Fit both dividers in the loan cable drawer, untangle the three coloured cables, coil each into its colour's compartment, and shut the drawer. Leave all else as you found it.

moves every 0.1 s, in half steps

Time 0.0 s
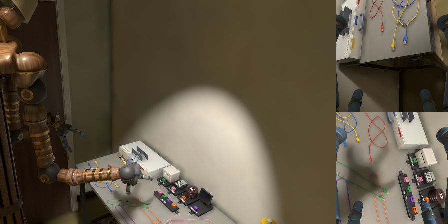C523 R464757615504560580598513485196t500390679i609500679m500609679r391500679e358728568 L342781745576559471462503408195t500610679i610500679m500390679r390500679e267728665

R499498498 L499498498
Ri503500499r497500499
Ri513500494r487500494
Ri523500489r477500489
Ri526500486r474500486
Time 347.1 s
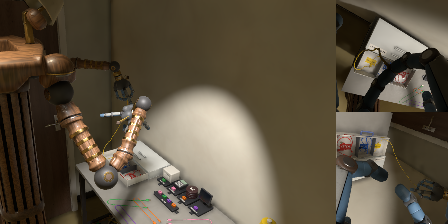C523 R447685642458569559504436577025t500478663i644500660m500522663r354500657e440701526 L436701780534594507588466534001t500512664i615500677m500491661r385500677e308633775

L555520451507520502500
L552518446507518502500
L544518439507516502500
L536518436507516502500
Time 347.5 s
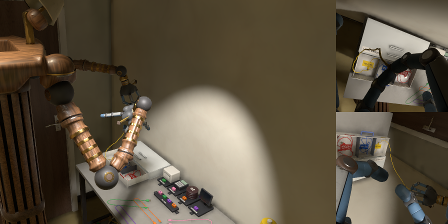C523 R447685642458569559504436577025t500478663i644500660m500522663r354500657e440701526 L449706769533594507592466519001t500512664i615500677m500491661r385500677e321633775

L533518433504514502500
L530516432504512502500e552504489
L522518429504512502500e550502489
L514518425501510502500e542504489
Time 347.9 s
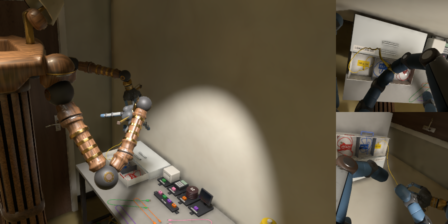C523 R447685641458569559504436577025t500478663i644500660m500522663r354500657e439700526 L456710754531595507594468508001t500512664i615500677m500491661r385500677e332633773

L507518423501508502500e537512488
L500518423501504502500
L494518423500502503500
L487518426
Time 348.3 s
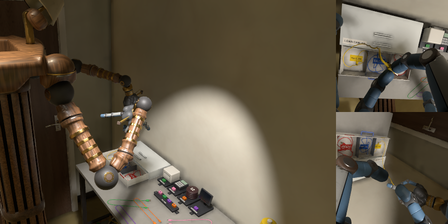C523 R447685641458569559504436577025t500478663i644500660m500522663r354500657e439701526 L457715737530595506595470504001t500512664i615500677m500491661r385500677e339636770

L480518427498498501500
L473518427497496502500
L465520431497494502500
L459520436497490502500
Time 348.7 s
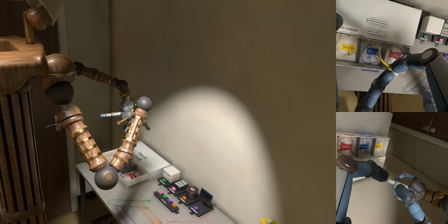C523 R447685641458569559504436577025t500478663i644500660m500522663r354500657e439700526 L452719720529596506595471508001t500512664i615500677m500491661r385500677e342641769

L454518442496488501500
L449518446496488501500
L443520454494484502500e489524496
L438520457492482503500
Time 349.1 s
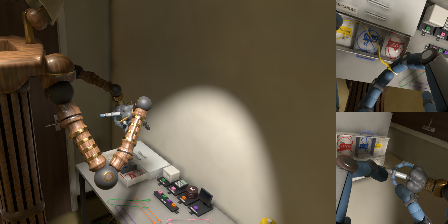C523 R447685641458569560504436577025t500478663i644500660m500522663r354500657e439700526 L441724708527596506594472519001t500512664i615500677m500491661r385500677e340647768

L436520464494480502500
L435520473493476501500
L439518482493476501500
L447516488494478502500
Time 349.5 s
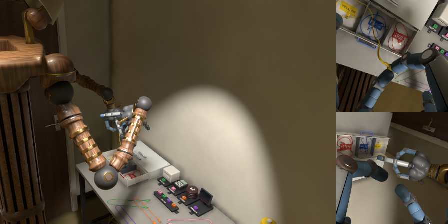C523 R447685641458569560504436577025t500478663i644500660m500522663r354500657e439700526 L428728702526596505589474537001t500512664i615500677m500491661r385500677e332655767

L454512493494480502500
L462510497494482502500
L473508501496486501500
L480504501497492500500
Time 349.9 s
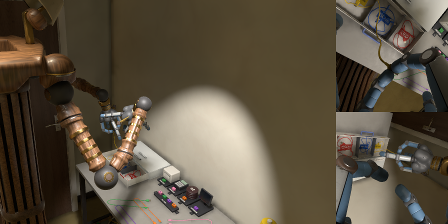C523 R447685641458569560504436577025t500478663i644500660m500522663r354500657e439700526 L420731701525597505583476550001t500512664i615500677m500491661r385500677e324659766

L487502500498496501500
hold
hold
hold
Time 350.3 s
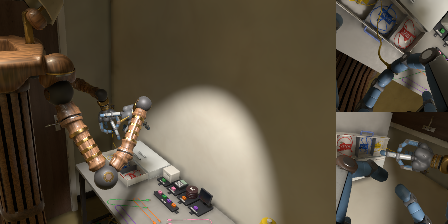C523 R447685641458569559504436577025t500478663i644500660m500522663r354500657e439700526 L418732701524597504583477552001t500512664i615500677m500491661r385500677e323660766

hold
hold
L494498502502500499500
hold
hold
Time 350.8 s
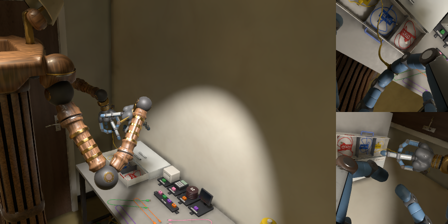C523 R447685641458569559504436577025t500478663i644500660m500522663r354500657e439700526 L418731701524597505582477551001t500512664i615500677m500491661r385500677e323660767

hold
hold
L493506498498500504500
L489516499496500508500
L486526498495500509500
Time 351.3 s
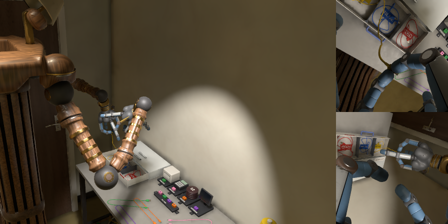C523 R447685641458569560504436577025t500478663i644500660m500522663r354500657e439700526 L417733701521598504583480552001t500512664i615500677m500491661r385500677e323660766

L480532498493502513500
L477540500492502516500
L473548501492500519500
L471552502491500520500
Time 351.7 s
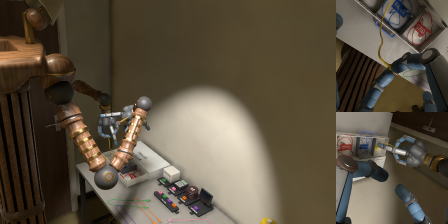C523 R447685641458569559504436577025t500478663i644500660m500522663r354500657e439700526 L412743701509600498585493552001t500512664i615500677m500491661r385500677e323662765

L470550504491502517500
L469550509493502513500
L468550515494500512500
L474548526496500511500
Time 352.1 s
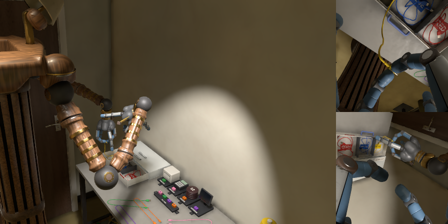C523 R447685641458569559504436577025t500478663i644500660m500522663r354500657e439700526 L405755703497600492586507551001t500512664i615500677m500491661r385500677e321665764

L482546535497500510500
L488544543498500507500
L492540545498500507500
L495534542499500506500
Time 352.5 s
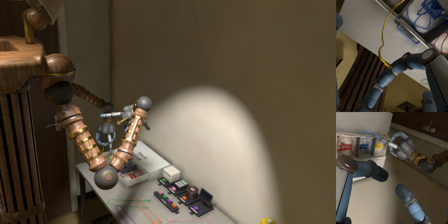C523 R447685641458569559504436577025t500478663i644500660m500522663r354500657e439700526 L402765712491599489585514551001t500512664i615500677m500491661r385500677e319666764

L499528537498500504500
L495524529500500503500
L493518523500500503500
L494514518500500503500
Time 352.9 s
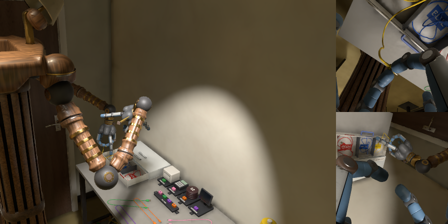C523 R447685641458569559504436577025t500478663i644500660m500522663r354500657e439700526 L401771719487598488585517551001t500512664i615500677m500491661r385500677e318667764

L494510512
hold
hold
hold
hold
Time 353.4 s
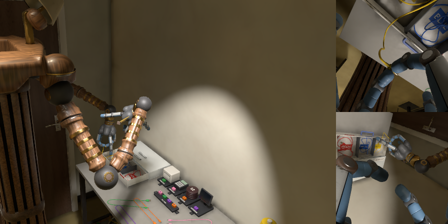C523 R447685641458569559504436577025t500478663i644500660m500522663r354500657e439700526 L401772721487598488584518551001t500512664i615500677m500491661r385500677e318667764

L491500505500496500500
L482500512500490500500
L475500520500484497500
L468502528499478496500
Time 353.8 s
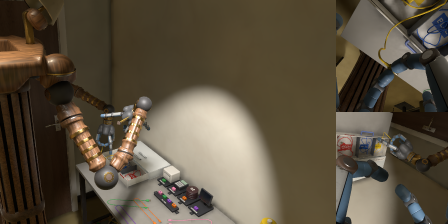C523 R447685641458569560504436577025t500478663i644500660m500522663r354500657e439700526 L398772723488598487581517557001t500512664i615500677m500491661r385500677e313667764

L463504540501474494500
L462504551502470496500
L466504557500466497500
L475506561500466497500
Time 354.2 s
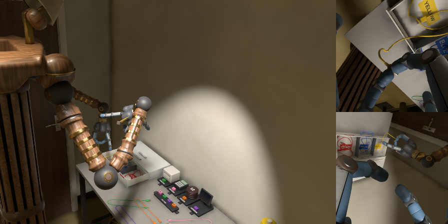C523 R447685641458569560504436577025t500478663i644500660m500522663r354500657e439700526 L390773734495599485566514574001t500512664i615500677m500491661r385500677e298668763

L484508564503468498500
L491508566503468498500
L500508564503468498500
L507508563503468498500
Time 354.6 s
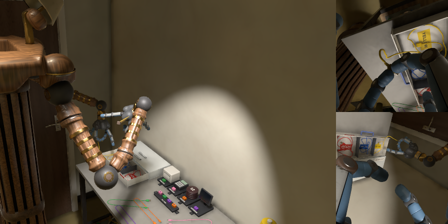C523 R447685642458569559504436577025t500478663i644500660m500522663r354500657e440700526 L388776749500599486545512588001t500512664i615500677m500491661r385500677e290670761

L514508563503466498500
L520510561503466498500
L529512556504468499500
L536512551506470501500
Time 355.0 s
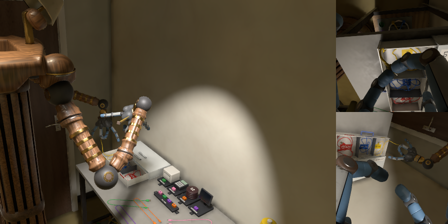C523 R447685642458569559504436577025t500478663i644500660m500522663r354500657e440700526 L393778763505599488521511597001t500512664i615500677m500491661r385500677e292673760

L542514543506470501500
L547516537506468501500
L549516530506468501500
L553516524506468501500
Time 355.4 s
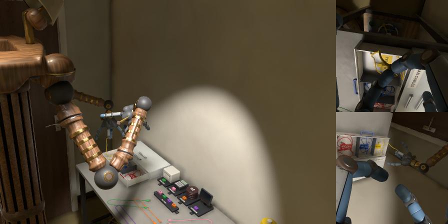C523 R447685642458569559504436577025t500478663i644500660m500522663r354500657e440700526 L404782772506600492497508600001t500512664i615500677m500491661r385500677e303677758

L557516516504468502500
L557516508503468500500e568510492
L557512501503466500500
L555510495503466500500
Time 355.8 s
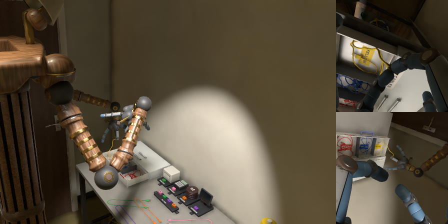C523 R447685642458569559504436577025t500478663i644500660m500522663r354500657e440701526 L416786776506600495471507595001t500512664i615500677m500491661r385500677e317679757

L550510486500466500500
L545508479500466500500
L540506473502466499500
L533504468502466499500
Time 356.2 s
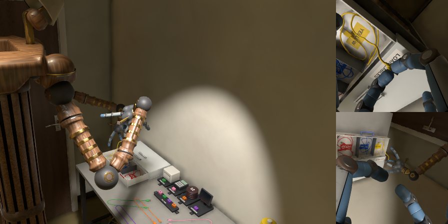C523 R447685641458569559504436577025t500478663i644500660m500522663r354500657e440701526 L427788772506600496446507584001t500512664i615500677m500491661r385500677e327682753

L528504465500466500500
L523504464500466497500e522512485
L516506459500466497500
L510506458502466499500
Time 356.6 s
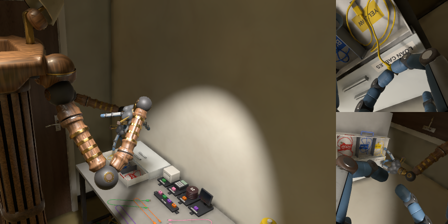C523 R447685641458569559504436577025t500478663i644500660m500522663r354500657e439700526 L433790764508600498426507567001t500512664i615500677m500491661r385500677e330686749

L504504461500466500500
L500504462499466498500
L494506461500466500500
L490506462498468501500
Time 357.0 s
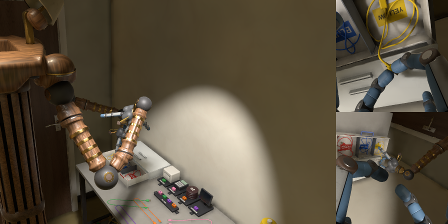C523 R447685641458569559504436577025t500478663i644500660m500522663r354500657e439700526 L434791755508600500411507544001t500512664i615500677m500491661r385500677e328691745

L485506466498468501500e492520483
L482508468499466498500e486522483
L480508472499466498500
L476506476497466500500
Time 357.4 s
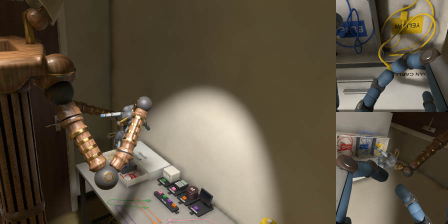C523 R447685641458569559504436577025t500478663i644500660m500522663r354500657e439700526 L431793748508600501402508519001t500512664i615500677m500491661r385500677e324697740

L473506478497466500500
L472506481498466497500
L470508485498466497500
L470508491499466498500
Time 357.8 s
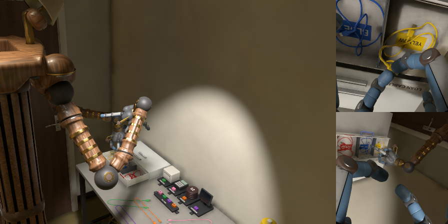C523 R447685641458569560504436577025t500478663i644500660m500522663r354500657e439700526 L425795744510600501401510492001t500512664i615500677m500491661r385500677e316703734

L469508494499466498500e476520476
L472508494500468497500e476520476
L476508499500472497500e480520475
L479506499499474498500e485516478
